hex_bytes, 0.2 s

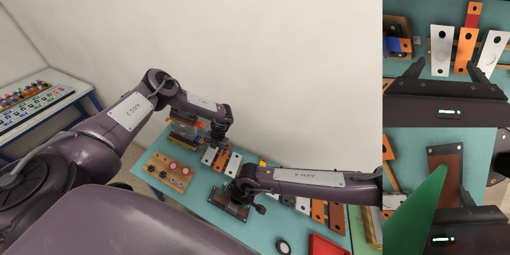R 181 719 156, 5 100 7, -48 8 -87, 55. L 125 692 411, 0 100 0, 87 0 -49, 96. Base. Camera 779, 0 77 64, 100 0 0

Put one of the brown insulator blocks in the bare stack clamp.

80380B8D880080080096E8048057FF8008008001FD800800800
